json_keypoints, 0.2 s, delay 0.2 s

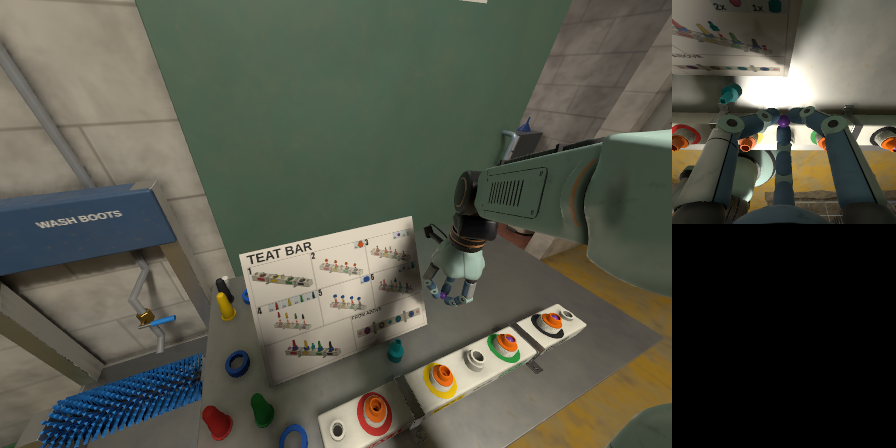R 292 -167 158, 0 -1 -100, -48 -88 1, 12, tips 0 -14 147, 12 7 147, -12 7 146. Base. Camera 71 179 574, 77 -29 -56, -36 -93 0
{"arm": {"points": [291.5, -165.7, 277.5, 299.7, -153.1, 157.3, 284.2, -181.4, 157.7], "thumb": [0.0, -14.3, 146.6], "index": [12.2, 6.9, 146.9], "middle": [-12.4, 6.8, 146.4]}, "base": [0.0, 0.0, 0.000]}

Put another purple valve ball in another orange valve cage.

{"arm": {"points": [211.8, -109.0, 262.8, 216.1, -101.0, 142.7, 206.8, -118.7, 142.9], "thumb": [0.0, -10.8, 144.9], "index": [6.7, 4.2, 144.1], "middle": [-7.0, 4.2, 144.0]}, "base": [-0.1, 0.0, 0.000]}
